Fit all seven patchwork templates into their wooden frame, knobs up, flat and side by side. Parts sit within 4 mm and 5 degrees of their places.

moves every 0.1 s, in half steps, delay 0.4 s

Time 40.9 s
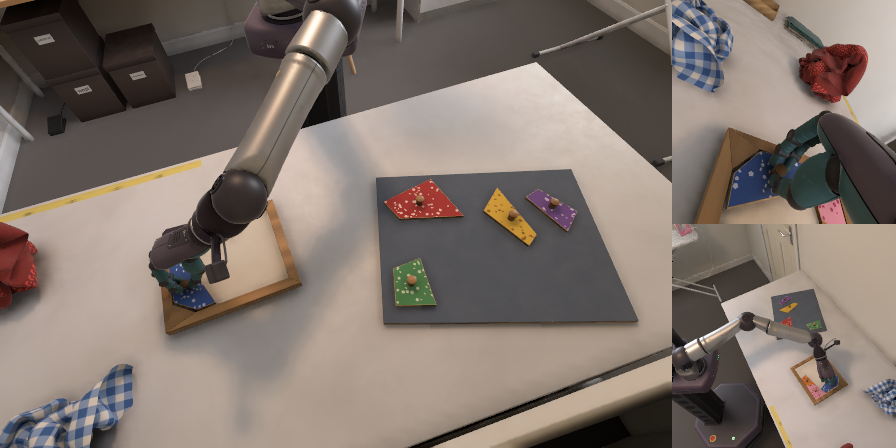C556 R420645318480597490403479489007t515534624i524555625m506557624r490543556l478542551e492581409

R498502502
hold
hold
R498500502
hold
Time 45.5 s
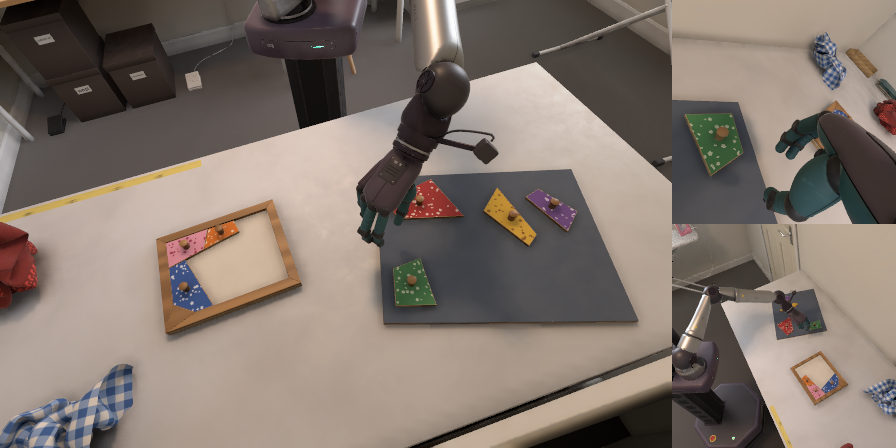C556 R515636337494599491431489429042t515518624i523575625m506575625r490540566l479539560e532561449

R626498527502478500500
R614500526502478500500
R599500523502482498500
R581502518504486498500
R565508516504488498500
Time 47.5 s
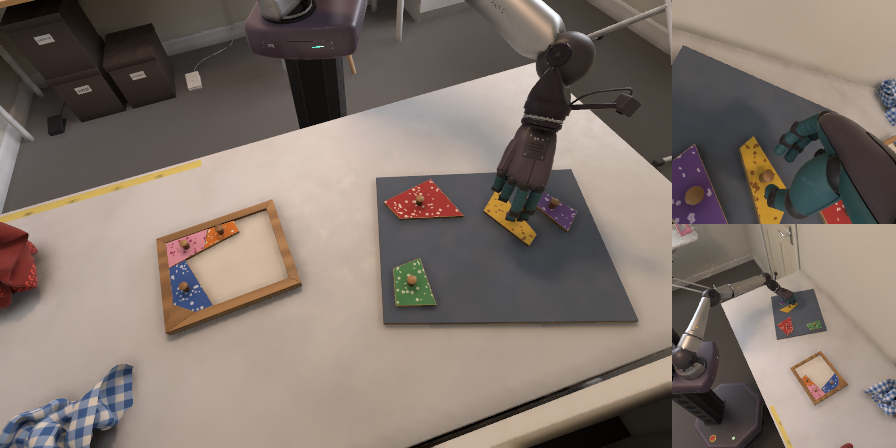C556 R571640348498600495460495409033t515522624i523570625m506570625r490540566l479539560e538571453

R498510502t500504500i500494500m500495500
Rt499504500i500494500m500495500
Rt499504500i500494500m500495500
Rt500504500i500494500m500495500
Rt501500500i500494500m500495500
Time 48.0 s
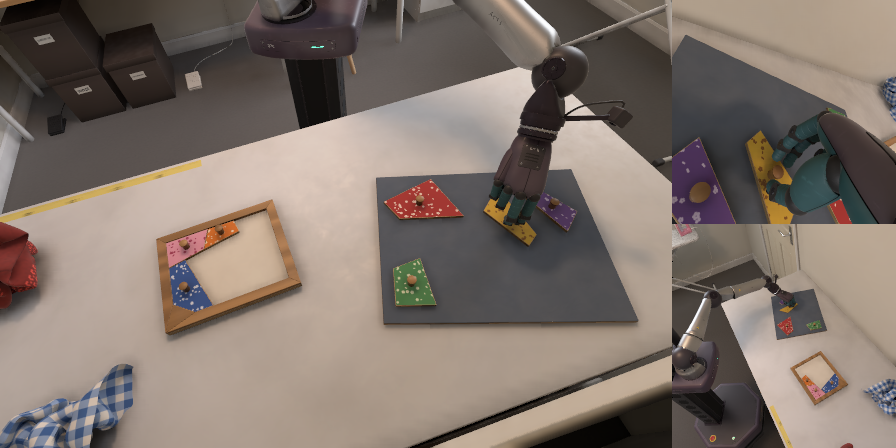C556 R571645348498600495460495409020t516527624i524562626m506562625r490540566l479539560e538574453

Rt501504499i499498499m500498499
Rt501509497i499497497m500497497r500500498l500500498
Rt501514496i499496497m500496497r500500497l501500497
Rt501511497i499497497m500497498
Rt500509498i499496498r500500497l501501497
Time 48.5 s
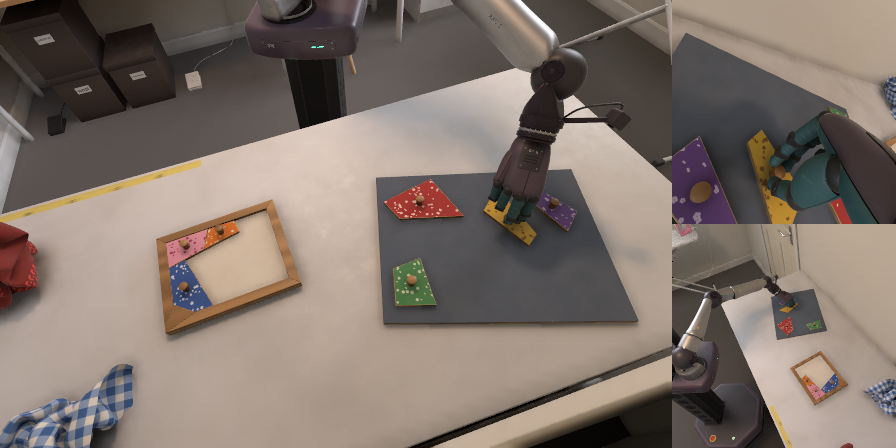C556 R571646348498600495460495409010t515531625i524554627m506556626r490540566l479539560e538574453

Rm500496498r500500497
Ri499495498m500495498l500500498
Rr500500497l500500498
hold
Rt501509497r500501497l500501498
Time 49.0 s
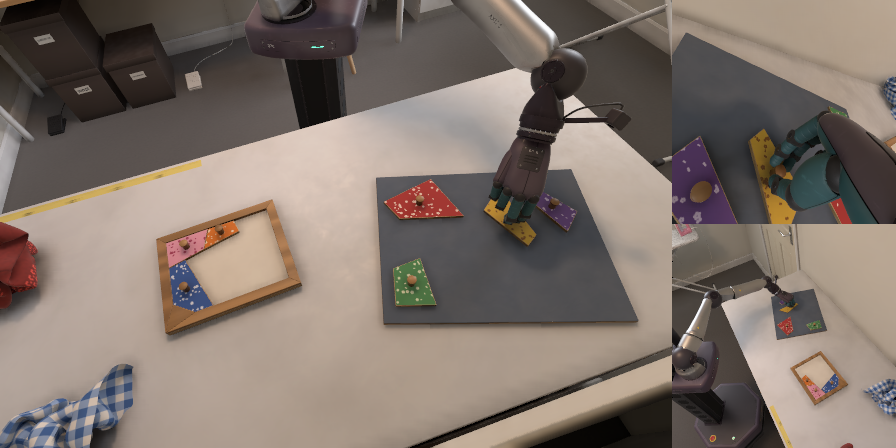C556 R571646348498600495460495409008t515533624i524555625m506557625r490540562l479540556e538574453

Rl500501498
Rt501510497
Rr499501499l500501499
hold
R498492504500498500500
R498484504500494500500m500494497r500502499l500500499
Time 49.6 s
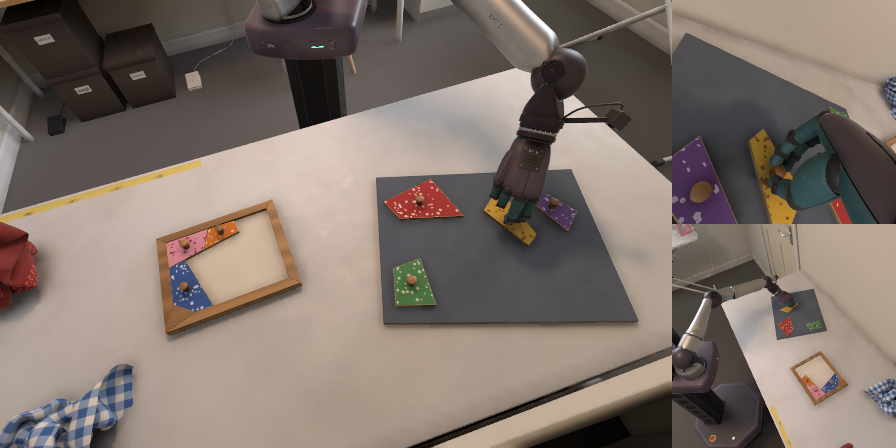C556 R571646348498600495460495409008t515533624i524554625m506557625r491541557l479541552e538574453

R492472500500490500500
R480462497500486500500
R460458492500482500500
R439460489500476500500
R417468485500472500500
R397476480500470500500
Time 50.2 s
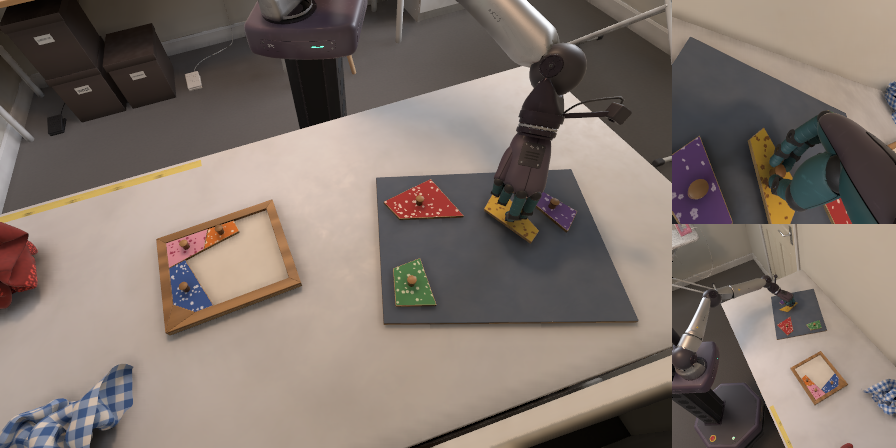C556 R570643348498600495463495407008t515533624i524554625m507557625r490543556l478542551e538572454

R381486477500468500500
R375492477500468500500
R372496475500470500500
R374498475500470500500
R372498475500470500500
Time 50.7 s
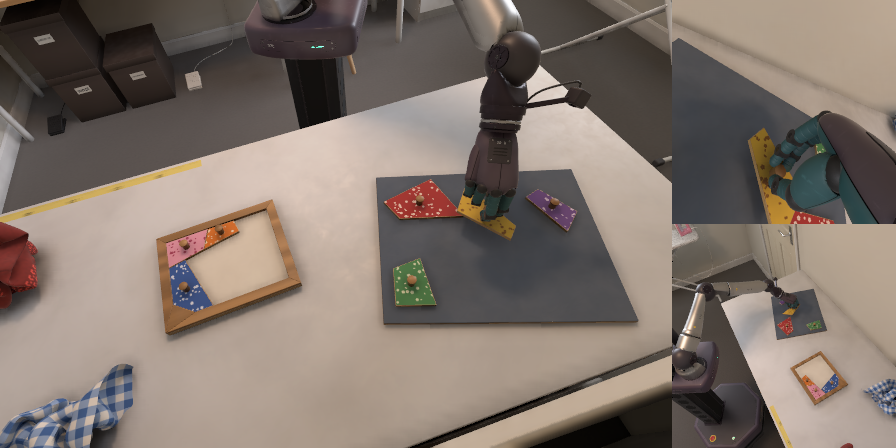C556 R554636344499600495483495402008t515533624i524554625m507557625r490543556l478542551e533556455

R372498475500468500500
R374496475500468500500
R374496475500468500500
R374496475498470500500
R374496475498470500500
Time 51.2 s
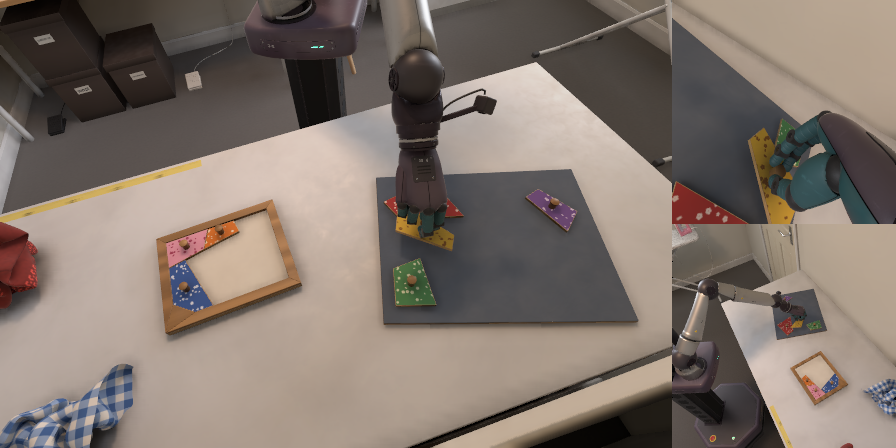C556 R525636338500600496507496400008t515533624i524554625m507557625r490543556l478542551e512537442

R374496475500470500500
R372496473500468500500
R370496473500468498500
R370496473500470498500
R372496473500470498500e371552493
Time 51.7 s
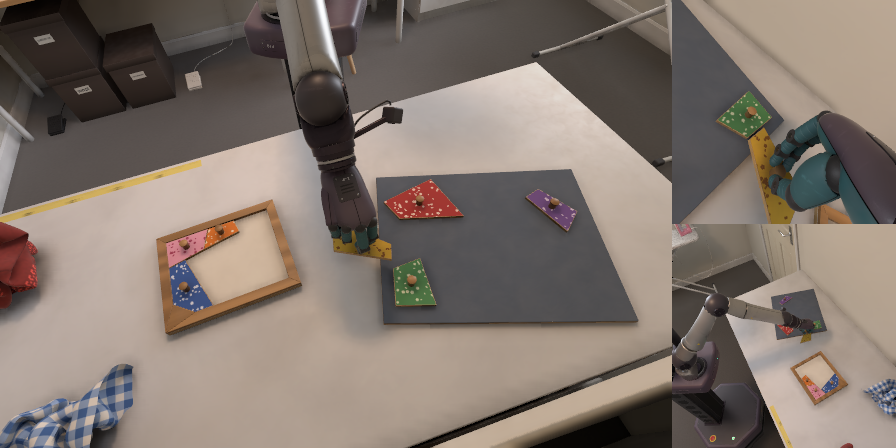C556 R497636332500600495531495405008t515533624i524554625m507557625r490543556l478542551e474529427

R372498475500470500500
R379502477500468500500
R391508480500468500500
R409512483500472498500
R427516486500474498500
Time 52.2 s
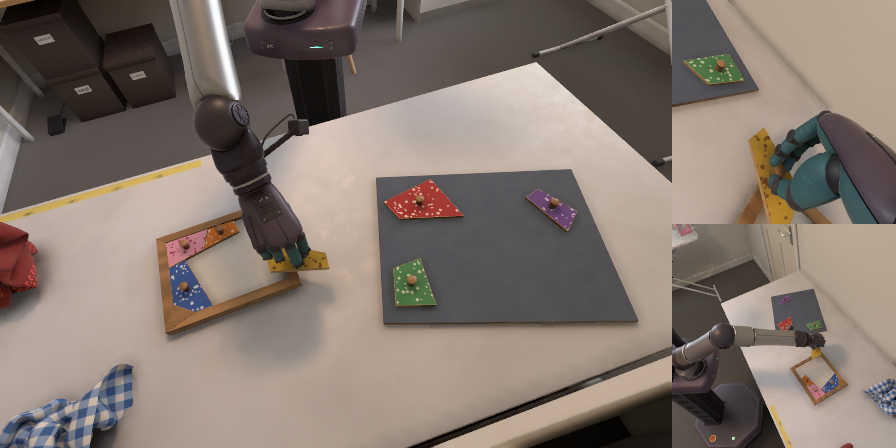C556 R469635326501600496553496415008t515533624i524554625m507557625r490543556l478542551e438537423

R443518489500478500500
R460522492498482500500
R474520497498486500500
R486520501500490500500
R496512502
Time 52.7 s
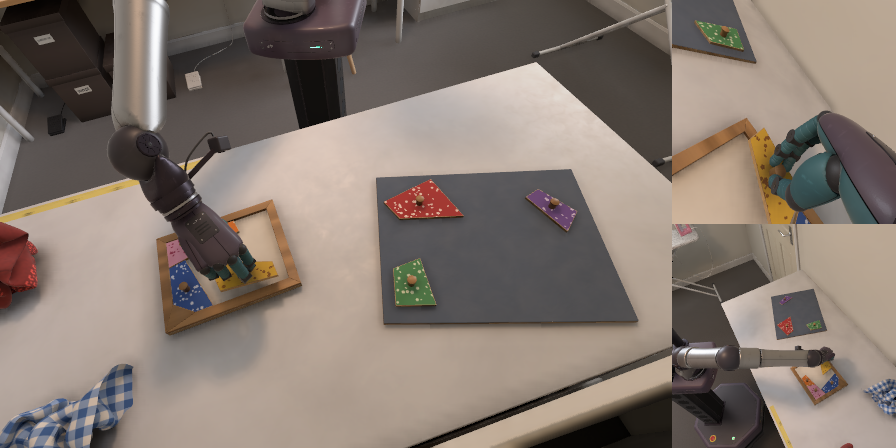C556 R447638321503600496571495430008t515533624i524554625m507557625r490543556l478542551e421551422

hold
R502500502
hold
hold
hold
